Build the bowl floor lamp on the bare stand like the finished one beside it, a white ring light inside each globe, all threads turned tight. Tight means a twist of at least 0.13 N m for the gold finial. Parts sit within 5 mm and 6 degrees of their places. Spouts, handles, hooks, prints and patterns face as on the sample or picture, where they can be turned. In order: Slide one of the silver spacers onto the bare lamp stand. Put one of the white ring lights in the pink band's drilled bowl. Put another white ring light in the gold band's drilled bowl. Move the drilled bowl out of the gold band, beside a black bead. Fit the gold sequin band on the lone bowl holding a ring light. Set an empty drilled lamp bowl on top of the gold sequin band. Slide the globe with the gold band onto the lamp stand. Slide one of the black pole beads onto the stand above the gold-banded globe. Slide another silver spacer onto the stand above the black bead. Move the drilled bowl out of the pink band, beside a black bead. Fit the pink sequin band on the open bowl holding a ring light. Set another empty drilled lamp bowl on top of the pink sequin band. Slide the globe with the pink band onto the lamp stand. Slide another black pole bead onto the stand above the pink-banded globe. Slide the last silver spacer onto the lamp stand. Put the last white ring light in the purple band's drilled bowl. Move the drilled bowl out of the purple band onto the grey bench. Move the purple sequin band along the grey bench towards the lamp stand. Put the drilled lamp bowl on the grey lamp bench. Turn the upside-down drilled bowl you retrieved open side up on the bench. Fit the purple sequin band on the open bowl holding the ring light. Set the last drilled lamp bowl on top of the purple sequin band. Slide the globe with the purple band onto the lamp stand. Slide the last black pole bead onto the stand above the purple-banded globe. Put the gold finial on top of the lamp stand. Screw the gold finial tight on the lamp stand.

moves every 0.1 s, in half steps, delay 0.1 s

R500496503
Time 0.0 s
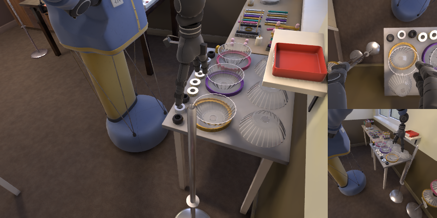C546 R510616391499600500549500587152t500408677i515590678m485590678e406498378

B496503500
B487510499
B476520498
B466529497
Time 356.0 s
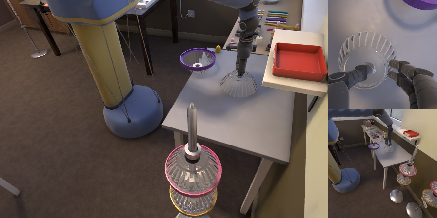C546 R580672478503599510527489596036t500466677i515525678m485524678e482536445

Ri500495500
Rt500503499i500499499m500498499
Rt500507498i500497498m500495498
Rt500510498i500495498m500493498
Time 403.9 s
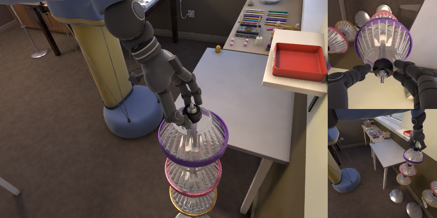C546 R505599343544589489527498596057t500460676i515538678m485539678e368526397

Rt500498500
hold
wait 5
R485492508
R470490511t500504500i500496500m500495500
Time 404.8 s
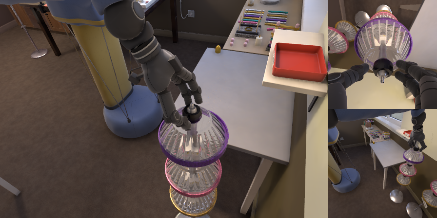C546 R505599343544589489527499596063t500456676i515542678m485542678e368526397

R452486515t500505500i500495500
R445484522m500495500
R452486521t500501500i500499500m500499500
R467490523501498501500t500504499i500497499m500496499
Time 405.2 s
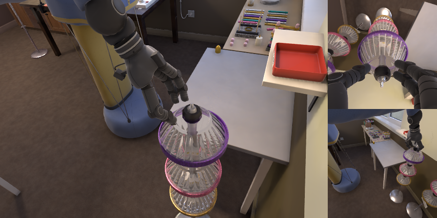C546 R495597346544589488528499596055t500461676i515538678m485538678e358527398

R478494541500494503500t500502500i500498500m500498500
R479498564500490503500t500505499i500496499m500495499
R486500590501486504500t500500501i500499501m500499500e474502504
R496504607501484504500e484498503
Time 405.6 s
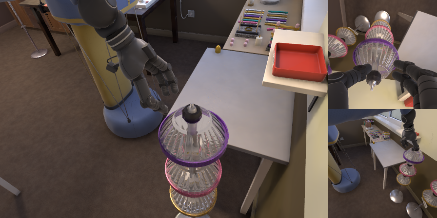C546 R490597356543590490523499597049t500464676i515535677m485534678e351529399

R509508612502480506500
R517514613502478506500m500501500
R524516612502476506500
R527518612502474506500
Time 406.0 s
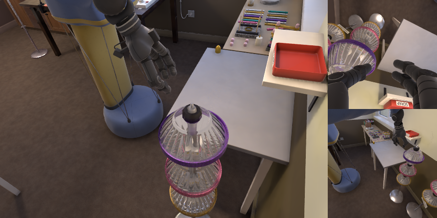C546 R492600380541591497509500600050t500463677i515536678m485535678e350528399

R528518611501474507500e537494494
R531518611501474507500e546488494
R533520610501472507500e551488495
R534522608501470507500
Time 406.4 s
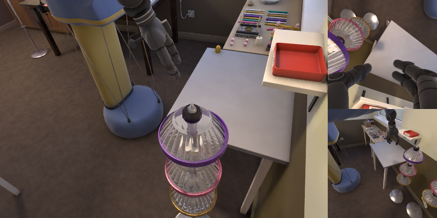C546 R498604403536593504490500599050t500463677i515536678m485535678e357527398

R534524606500470506500
R537526606498470507500
R537526606498468507500e579492499
R540524606498468507500
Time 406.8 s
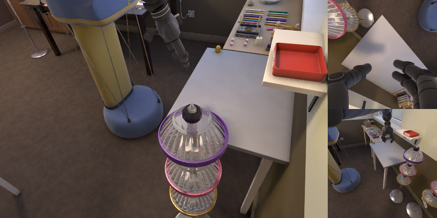C546 R505610425530595510468500595050t500463677i515536678m485535678e372525397

R540526606498468507500
R540528603498468507500
R542530602498468507500e600494513
R543530603495466507500
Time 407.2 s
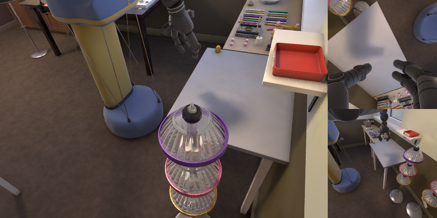C546 R514617447522597514447499585050t500463677i515536678m485535678e391524398

R543530603494466505500
R542532602494468505500
R543532600496468504500e610506534
R545532602496468504500e608500538
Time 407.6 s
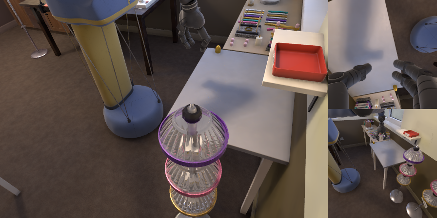C546 R523624468513598515428500569050t500463677i515536678m485535678e415523403

R543532600494468505500
R545534602493468504500
R546534601494470502500
R545536599494470502500e603508559
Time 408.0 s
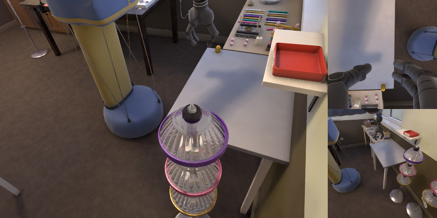C546 R532632489507599513413499550050t500463677i515536678m485535678e440523413

R546536598494470502500
R546538598493470501500
R546538598493472501500
R545540596494474500500
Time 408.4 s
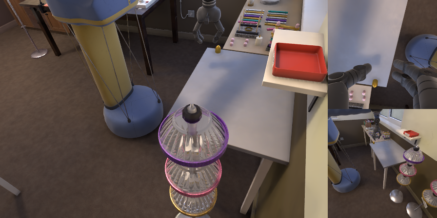C546 R542641510502600509404499529050t500463677i515536678m485535678e463525428

R545540596494476500500e587518583
R544542595494476500500
R545544596493476498500
R545546594493478498500
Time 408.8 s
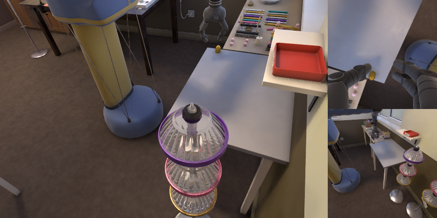C546 R552650530500600505401499511050t500463677i515536678m485535678e483528447

R547550592496480498500
R543552588496482498500
R538554576496484498500
R531550563496486498500e541532573
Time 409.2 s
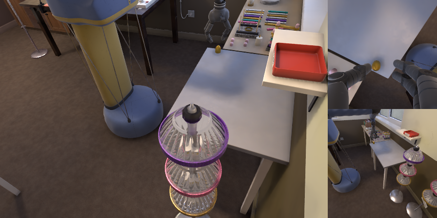C546 R562661549499600501400499497050t500463677i515536678m485535678e497535467

R519542542497490497500e525524547
R509528522e513516523
R502514509
hold
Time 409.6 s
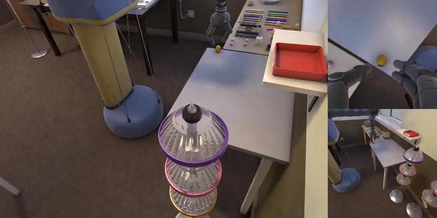C546 R566670556500600500400500491050t500463677i515536678m485535678e504540479

hold
hold
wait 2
R500498500
R499500499
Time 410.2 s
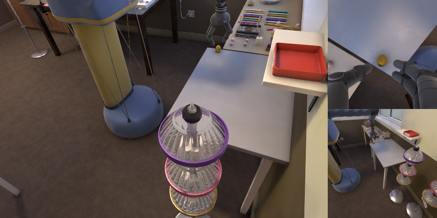C546 R566670556500600500400500491050t500463677i515536678m485535678e504540479

hold
hold
hold
R500506503
R501518501
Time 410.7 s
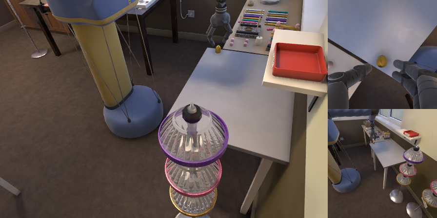C546 R566670556500600500400500491050t500463677i515536678m485535678e504541478

R501534499
R503542497
R501540499
R501532501
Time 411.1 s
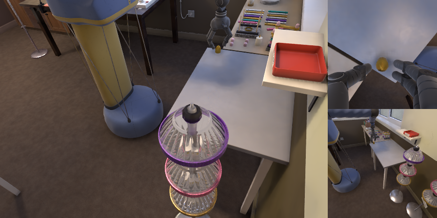C546 R566677555500600500400500491050t500463677i515536678m485535678e504545479

R500522503
R499516501
R499508501
hold
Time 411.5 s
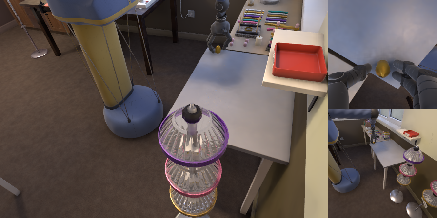C546 R566683555500600500400500491050t500463677i515536678m485535678e504549480

hold
Rt500506500i500494500m500495501
Rm500495501
Rt500506500i500494500m500495500
Rt500506500i500494500m500494500
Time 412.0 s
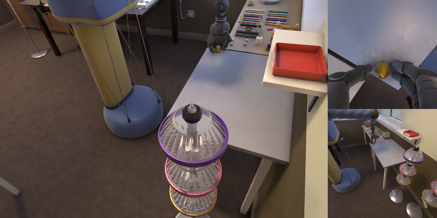C546 R566683555500600500400500491043t500467677i515532678m485532679e504550480

Rt500506500i500494500m500494500
Rt500506500i500494500m500494500
Rt500506500i500494500m500494500
Rt500501500i500494500m500499500
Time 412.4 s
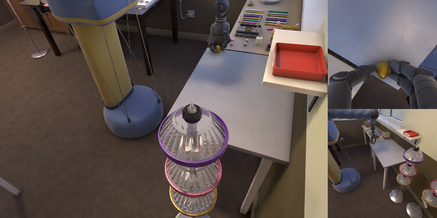C546 R566683555500600500400500491030t500473677i515525678m485526679e504550480

Rt500502499i500499499m500498499
Rt500509497i500494498m500492498
Rt500517494i500490496m500487496
Rm500488496
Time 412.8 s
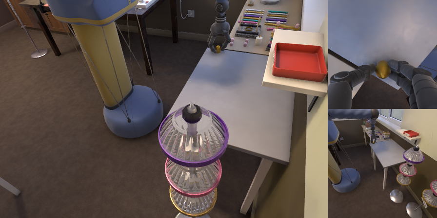C546 R566683555500600500400500491028t500474677i515523678m485525679e504550480

Ri500489497m500488496
Rm500487496
hold
Ri500489496
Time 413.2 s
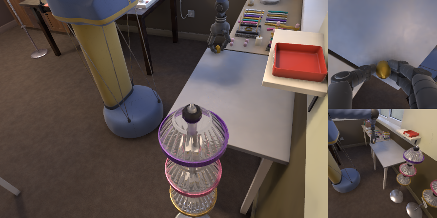C546 R566683555500600500400500491026t500476677i515522678m485525678e504550480

hold
R499494501
R499482501e501486504
R501464501e501468504
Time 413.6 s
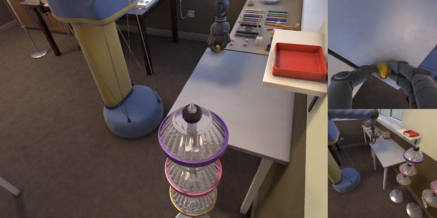C546 R566683555500600500400500491026t500476677i515522678m485525678e504549480

R501450501e501454504
R497444503t500516494i500488496m500486495e501452501
R497442503t500518493i500487495m500484495e500452500
R500446503t500520492i500485495m500483494e500456503
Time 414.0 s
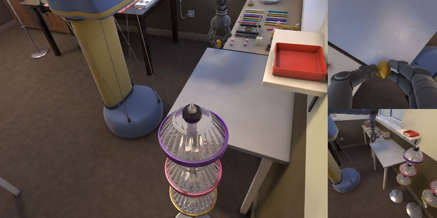C546 R566672555500600500400500491025t500476677i515522678m485524678e504540480

R501456501e501462504
R499472501e502474506
R499490501
hold
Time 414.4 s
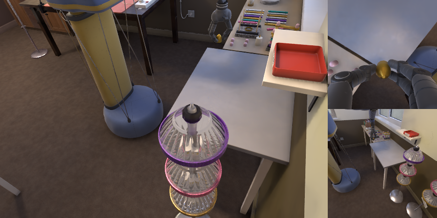C546 R566665555500600500400500491025t500476676i515522678m485524678e504531480

Re501506501
hold
hold
R499484501
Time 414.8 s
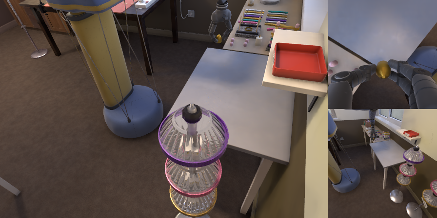C546 R566665555500600500400500491025t500476676i515522678m485524678e504531480

R497474497500498500500
R493460483
R488450465500496500500
R480442441500496500500
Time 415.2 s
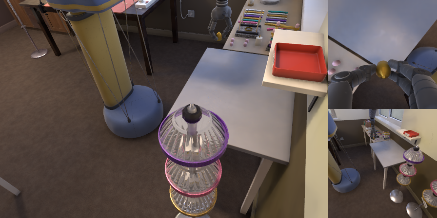C546 R565659552500600500401500490025t500476676i515522678m485524678e503528478

R474442422501494501500
R470442409501494501500
R468448406499494501500
R470452406499492501500e452454433
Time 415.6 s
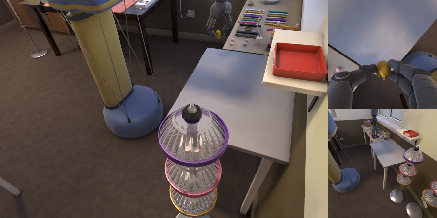C546 R560648535501600501401501486025t500476676i515522678m485524678e495518463

R469454405499492501500
R469454405499492501500
R466458404500490503500
R468460403500490503500
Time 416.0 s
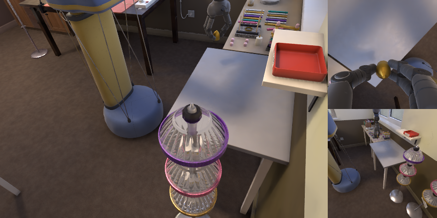C546 R554638514501600500402501480025t500476676i515522678m485524678e483509448

R469458402500490500500
R468460403500490500500e434464443
R466460404499490501500e437466449
R468458403499490501500e436472452
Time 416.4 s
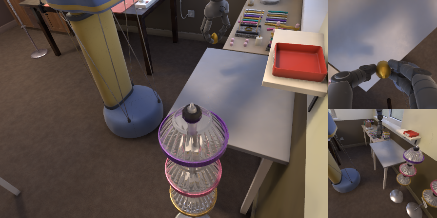C546 R547630492501600500404501472025t500476676i515522678m485524678e469501434

R468460403499490501500e432474453
R468462403499490501500e433474458
R468460403499488501500e433476460
R468460403500488500500e437480465
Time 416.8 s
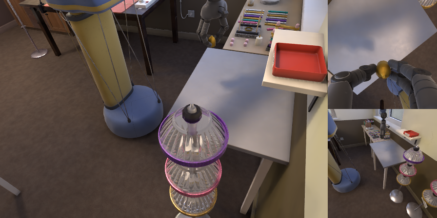C546 R540623471500600500406500465025t500476676i515522678m485524678e454495424

R466460402500488500500e436482466
R468460403499490501500e439480471
R468460403499490501500e441480475
R469460402499488501500e442482477
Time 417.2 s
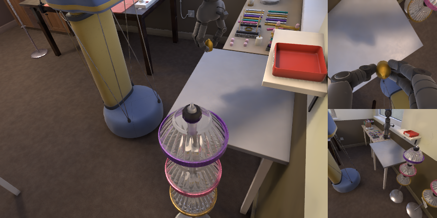C546 R533615449500600500410500457025t500476676i515522678m485524678e439489416

R469460405499488501500e445484480
R468460403499490501500e447482483
R468460400497490500500
R469458405499490499500
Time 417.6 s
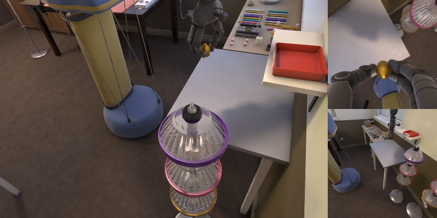C546 R527607428500600501414500449025t500476676i515522678m485524678e426485411

R469458402500490500500
R469458402499490501500
R471458403499490501500e473484497
R470458406499490501500
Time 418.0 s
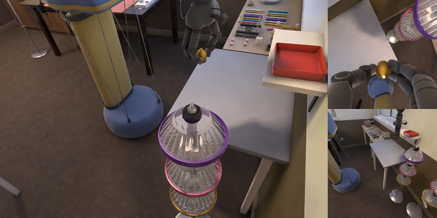C546 R520599406500600501418501443025t500476676i515522678m485524678e416482408

R470456406497490500500
R469456405497490500500
R471456403499492501500
R471456403499492501500e502486506
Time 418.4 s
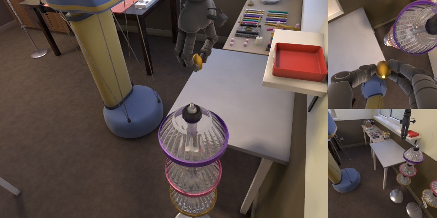C546 R514591385500600501422501437025t500476676i515522678m485524678e410479408

R472456405499492501500
R472456405497492500500
R473456406497494500500
R472458410497496500500
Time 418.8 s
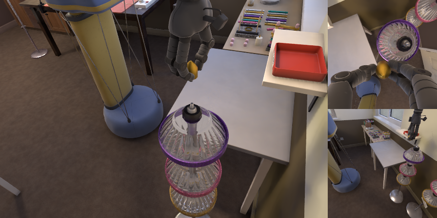C546 R508582363500600501426501432025t500476676i515522678m485524678e409476409

R475462423499496501500
R482470444
R491482468
R495490488497498500500
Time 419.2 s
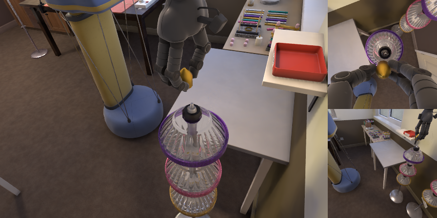C546 R504576348500600501428501431025t500476676i515522678m485524678e413475410

hold
hold
hold
hold
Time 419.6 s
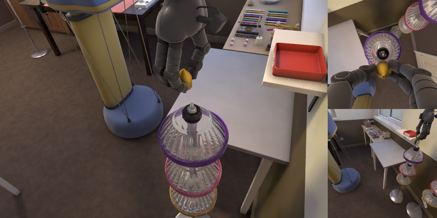C546 R504575347501600500429501430025t500476676i515522678m485524678e413474410

hold
R498496507
R499496508
hold
hold
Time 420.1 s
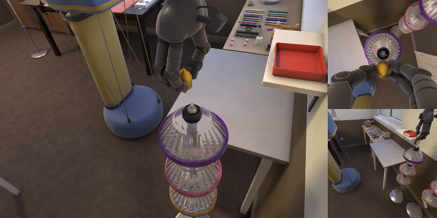C546 R504575347500600500428500430025t500476676i515522678m485524678e413474410

R498496504
hold
R501500501
R506510495500500503500
R512524489
R518534484498500504500
